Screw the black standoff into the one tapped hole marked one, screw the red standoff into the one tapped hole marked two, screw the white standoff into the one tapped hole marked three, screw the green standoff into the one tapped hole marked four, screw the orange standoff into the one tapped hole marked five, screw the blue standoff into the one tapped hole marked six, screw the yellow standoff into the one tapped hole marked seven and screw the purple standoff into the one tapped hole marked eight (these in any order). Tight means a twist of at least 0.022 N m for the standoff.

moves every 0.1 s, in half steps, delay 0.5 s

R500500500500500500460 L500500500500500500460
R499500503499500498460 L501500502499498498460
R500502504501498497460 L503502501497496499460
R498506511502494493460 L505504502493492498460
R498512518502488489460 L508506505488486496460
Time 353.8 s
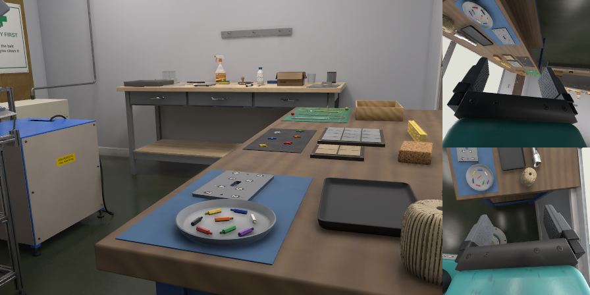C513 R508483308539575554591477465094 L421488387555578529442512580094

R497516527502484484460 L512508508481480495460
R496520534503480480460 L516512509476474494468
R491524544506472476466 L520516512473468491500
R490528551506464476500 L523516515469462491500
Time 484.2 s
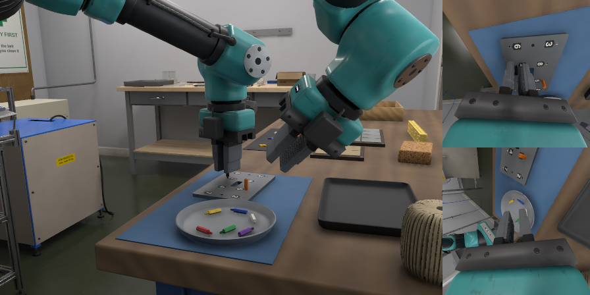C513 R517537380439573531579561510014 L499551426500600500582500443012

L500500500500394500500
L500500500500394500500
L500500500500396500500
L500500500500396500500
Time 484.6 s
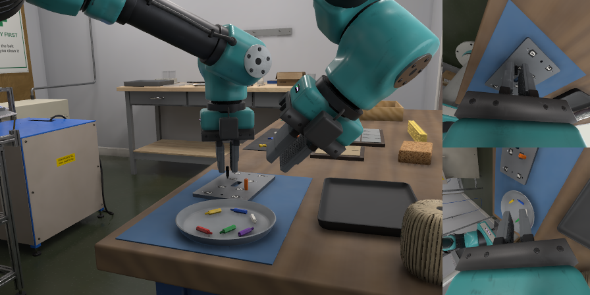C513 R517537380439573531579561510014 L499551426500600500598500519012

L500500500500396500500
L500500500500412500500
L500500500500438500496
L500500500500480500500
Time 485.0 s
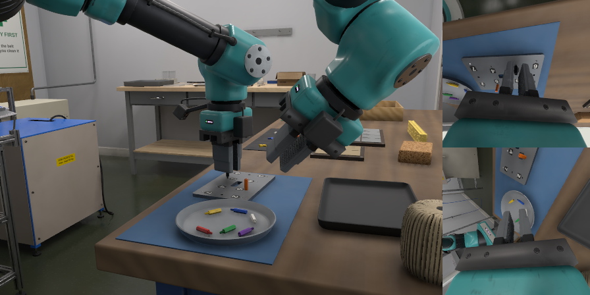C513 R517537380439573531579561510014 L499551426500600500555500584012

L500500500500520500500
L500500500500558500497
L500500500500588500500
L500500500500602500500
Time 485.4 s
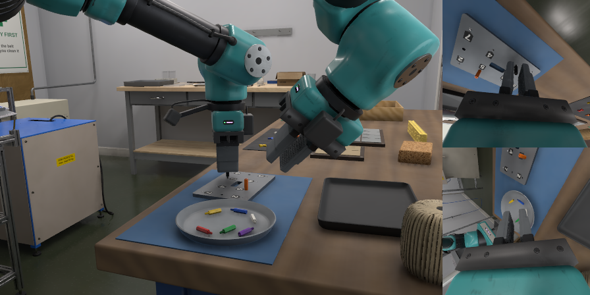C513 R517537380439573531579561510014 L499551426500600500488500599012

L500500500500604500500
L500500500500606500500
L500500500500606500504
L500500500500604500500
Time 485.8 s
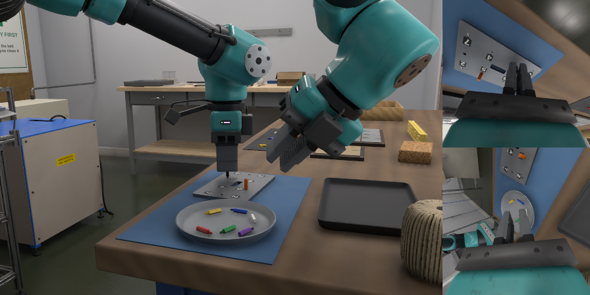C513 R517537380439573531579561510014 L499551426500600500513500599005

L498500501500606500500
L498500501500604500500
L500500500500606500500
L500500500500604500500
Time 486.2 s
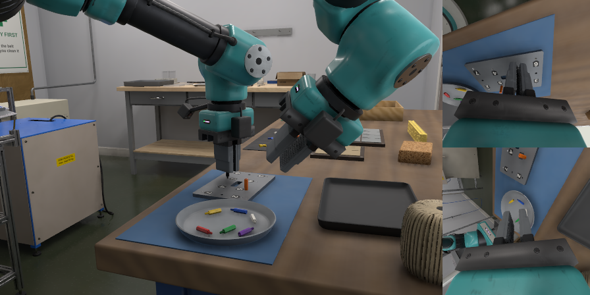C513 R517537380439573531579561510014 L499551426500600500573500568005

L500500500500604500500
L500500500500606500500
L500500500500606500500
L500500500500606500500
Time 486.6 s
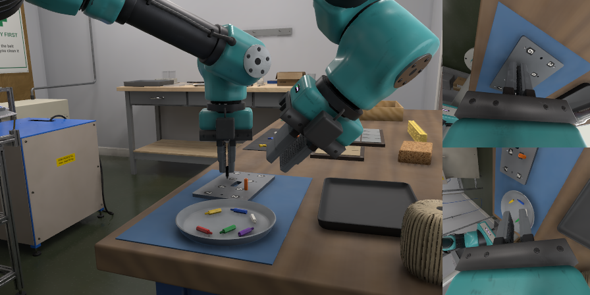C513 R517537380439573531579561510014 L499551426500600500599500485005

L500500500500604500500
L500500500500604500500
L500500500500606500500
L500500500500606500500
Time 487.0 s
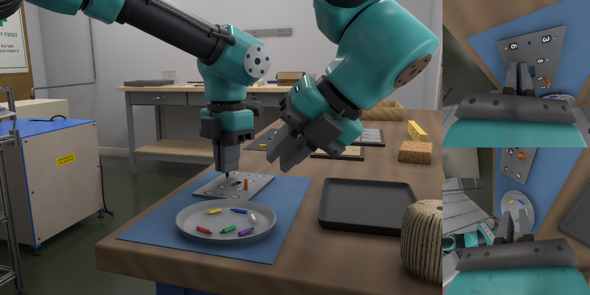C513 R517537380439573531579561510014 L499551426501600500567500426005

L500500500500604500500
L500500500500604500500
L500500500500606500500
L500500500500604500500
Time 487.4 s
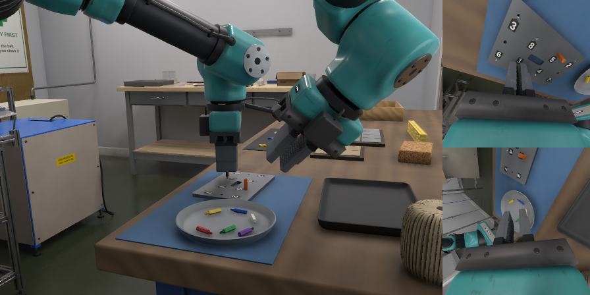C513 R517537380439573531579561510014 L499551426501600500483500401005

L500500500500604500500
L500500500500604500500
L500500500500604500500
L500500500500604500500
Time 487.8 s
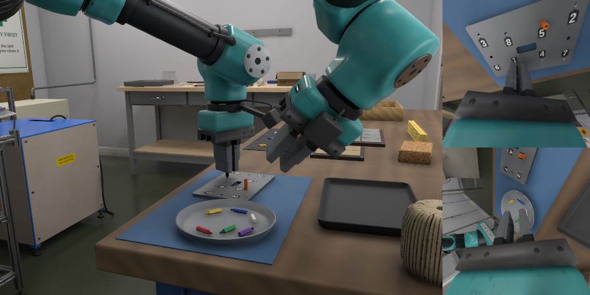C513 R517537380439573531579561510014 L499551426500600500417500444005

L500500500500594500500
L500500500500570500500
L500500500500544500500
L500500500500518500500
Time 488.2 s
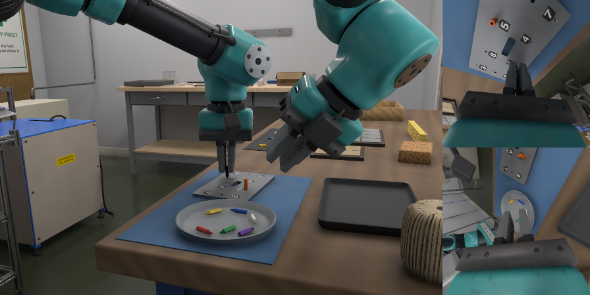C513 R517537380439573531579561510014 L499551426500600500400500509005

hold
hold
L500500500500482500510
L500500500500458500507
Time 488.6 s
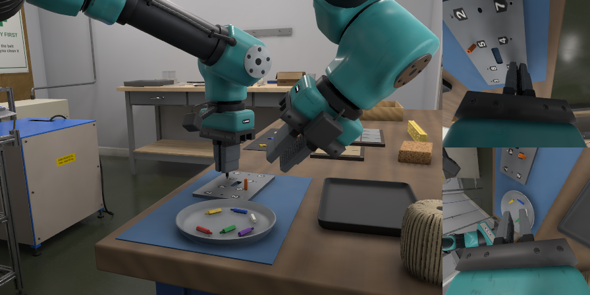C513 R517537380439573531579561510014 L499551426500600500429500570005

L500500500500430500500
L500502500500406500500
L500502500500398500500
L500500500500396500500
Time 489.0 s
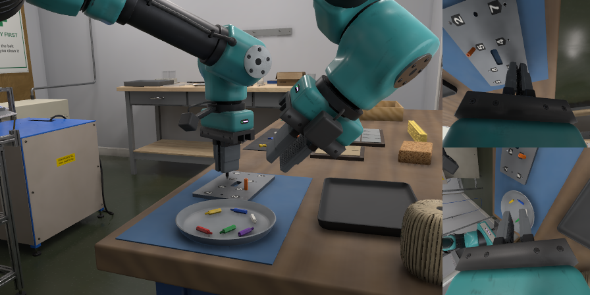C513 R517537380439573531579561510014 L499551426500600500433500574006

L500498500500394500500
L500500500500396500500
L500500500500394500500
L500500500500394500500
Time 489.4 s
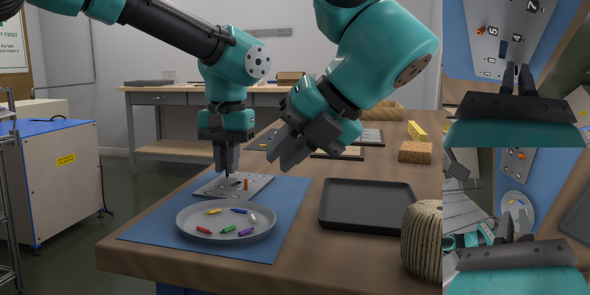C513 R517537380439573531579561510014 L499552426500600500403500526012

L500500500501394502500
L500500500501394502500
L502500499500394500500
L500500500500396500500
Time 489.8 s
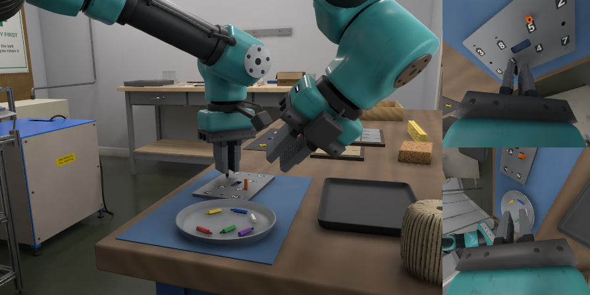C513 R517537380439573531579561510014 L499551426500600500414500449012

L500500500500394500500
L500500500500396500500
L500500500500398500500
L500500500500394500500
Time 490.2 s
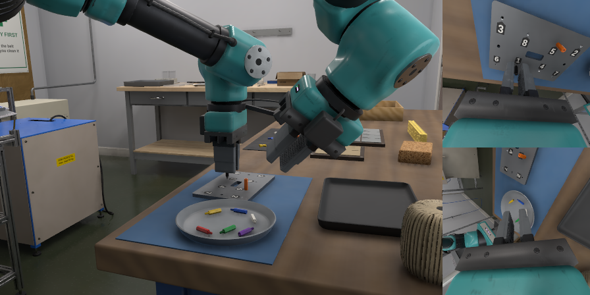C513 R517537380439573531579561510014 L499551426500600500477500403012

L500500500500396500500
L500500500500394500500
L500500500501394502500
L500500500501394502500
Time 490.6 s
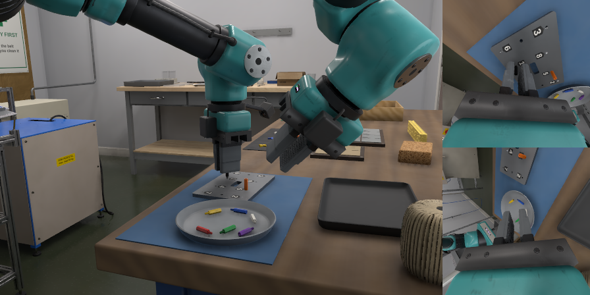C513 R517537380439573531579561510014 L499551426500600500554500416012

L500500500500396500500
L500500500502398499500
L500500500502394499500
L500500500500394500500
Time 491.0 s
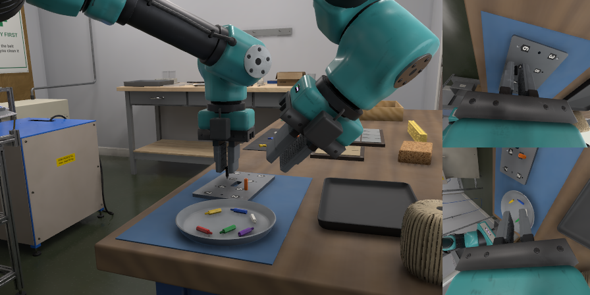C513 R517537380439573531579561510014 L499551426500600500598500480012

L500500500500394500500
L500500500500396500500
L500500500500396500500
L500500500500414500500
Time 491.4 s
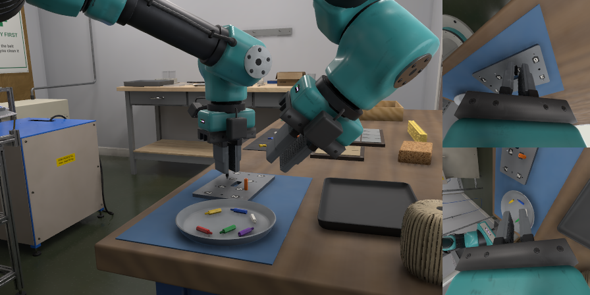C513 R517537380439573531579561510014 L499551426500600500583500555012

L500500500500440500497
L500500500500478500497
L500500500500520500497
L500500500500560500500
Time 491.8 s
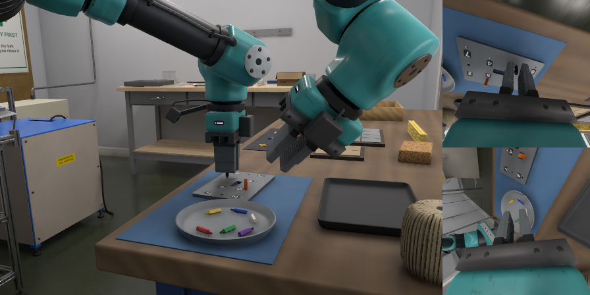C513 R517537380439573531579561510014 L499551426500600500518500598012

L500500500500588500497
L500500500500600500500
L500500500500606500500
L500500500500606500504
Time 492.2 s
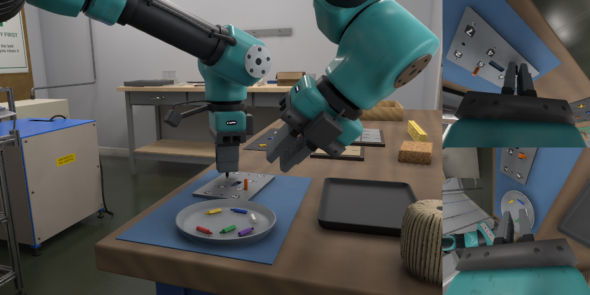C513 R517537380439573531579561510014 L499551426500600500485500599005

L500500500500602500500
L500500500500604500500
L500500500500604500500
L500500500498604501500
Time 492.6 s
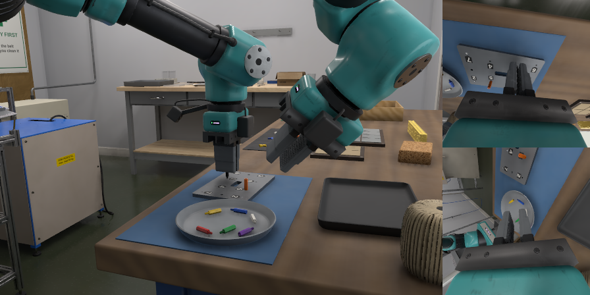C513 R517537380439573531579561510014 L499551426500600500550500587004

L500500500498606501500
L500500500500604500500
L500500500499604498500
L500500500500606500500
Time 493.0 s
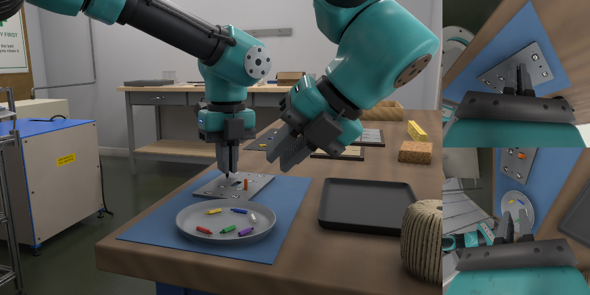C513 R517537380439573531579561510014 L499551426500600501597500526004

L500500500500606500500
L500500500500604500500
L500500500500604500500
L500500500500606500500
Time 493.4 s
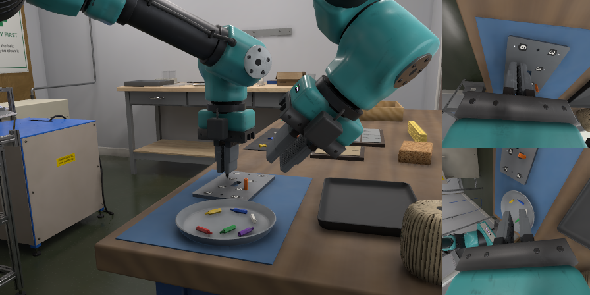C513 R517537380439573531579561510014 L499551426500600500590500457004

L500500500500606500500
L500500500500606500500
L500500500500606500500
L500500500500604500500
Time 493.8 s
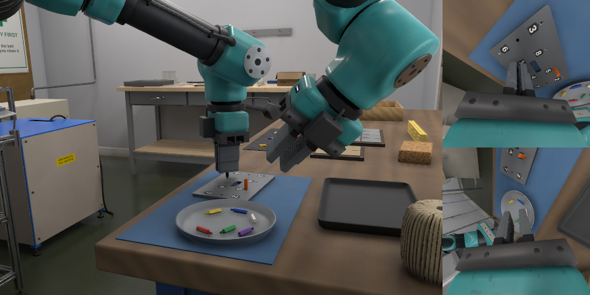C513 R517537380439573531579561510014 L499551426500600500533500406004

L500500500500606500500
L500500500500604500500
L500500500500604500500
L500500500500606500500
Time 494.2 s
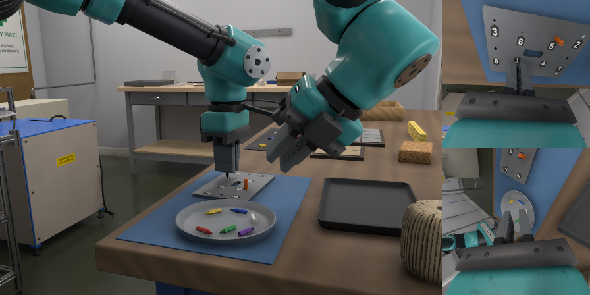C513 R517537380439573531579561510014 L499552426500600500454501411004

L500500500500606500500
L500500500500604500500
L500500500500594500500
L500500500500570500500
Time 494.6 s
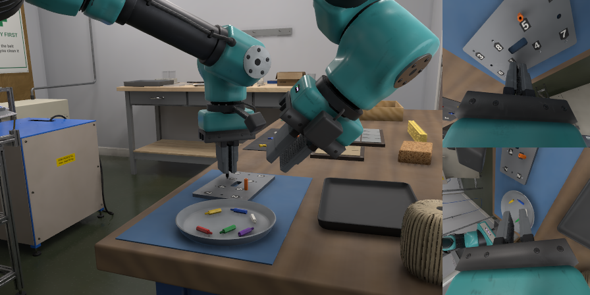C513 R517537380439573531579561510014 L499552426500600500402501479004

L500500500500544500500
L500500500500520500500
hold
hold
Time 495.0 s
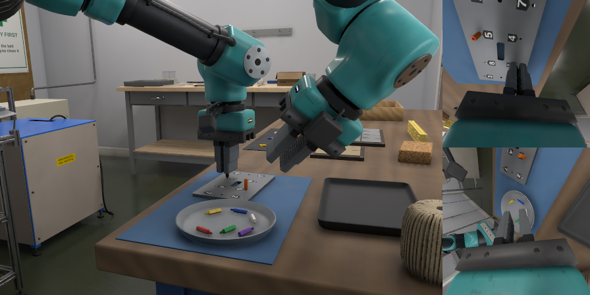C513 R517537380439573531579561510014 L499552426500600500412500547004

L500500500500480500510
L500500500500456500508
L500500500500430500500
L500500500500408500500
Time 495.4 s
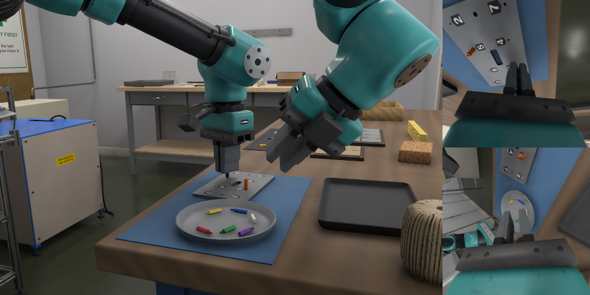C513 R517537380439573531579561510014 L499552426500600500435500576004

L500500500500396500500
L500500500500394500500
L500500500501396502500
L500500500500396500500
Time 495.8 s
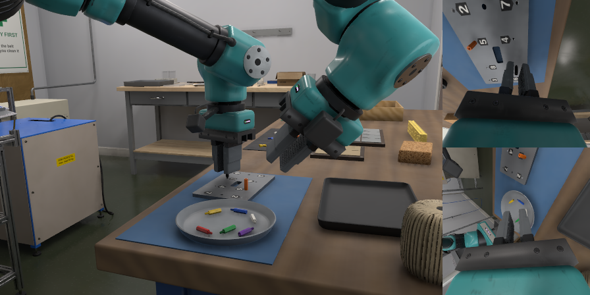C513 R517537380439573531579561510014 L499552426501600500420500560012

L500500500500394500500
L500500500500394500500
L500500500500394500500
L500500500500396500500
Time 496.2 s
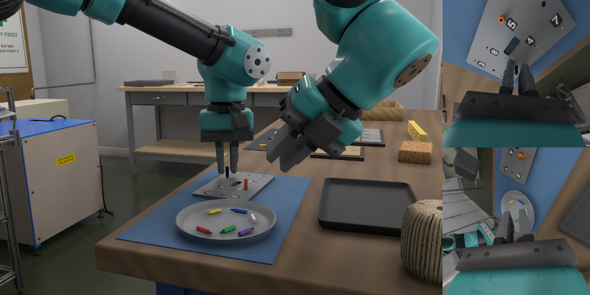C513 R517537380439573531579561510014 L499552426500600500401501486012

L500500500500396500500
L500500500500396500500
L500500500500394500500
L500500500500394500500
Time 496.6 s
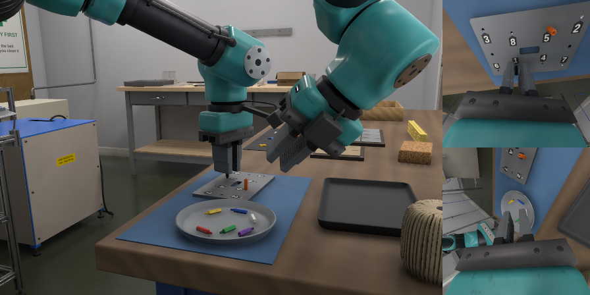C513 R517537380439573531579561510014 L499552426500600500441500419012

L500500500500394500500
L500500500500396500500
L500500500500394500500
L500500500500396500500
